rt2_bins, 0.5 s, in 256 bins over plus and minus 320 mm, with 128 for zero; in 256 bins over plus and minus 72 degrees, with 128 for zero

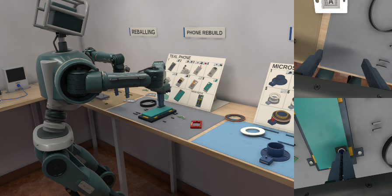R 499 27 865, 0 0 -100, -36 93 0, 4. L 331 207 904, 1 0 -100, 42 -91 0, 84. Base. Camera -76 -1322 1380, 33 89 -31, 93 -37 -8

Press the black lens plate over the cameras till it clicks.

0 127 128 121 127 129 128 239 128 128 128 128 128 128 59 128 128 128
